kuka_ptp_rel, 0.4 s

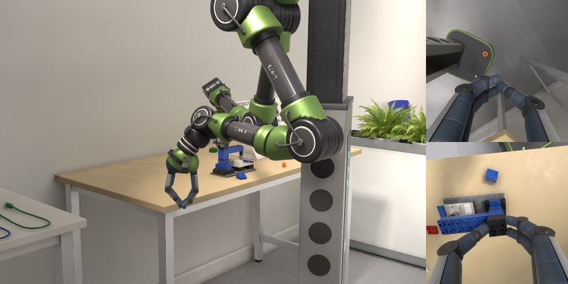R joints 43 8 106 -36 -98 -118, 357 -560 914, 2 4 -100, 43 90 4, 25, tips 0 -20 144, 12 22 146, -12 22 146. L joints -27 -43 139 -30 -70 -129, 253 192 882, 0 0 -100, 94 35 0, 0, tips 0 6 144, 12 -3 146, -12 -3 146. Torso joints 661. Base. Camera -267 1553 1310, 30 -94 -17, -95 -30 0

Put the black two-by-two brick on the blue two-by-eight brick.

R: PTP_REL {A1 0.16, A2 -0.36, A3 -1.19, A4 0.17, A5 1.31, A6 0.77}
R: GRIP(10.3)
R: SET_index({index_x 0.0, index_y -0.9, index_z -1.1})
R: SET_middle({middle_x 0.0, middle_y -0.9, middle_z -1.0})
L: PTP_REL {A1 -0.22, A2 0.11, A3 0.02, A4 -0.09, A5 -0.26, A6 0.10}
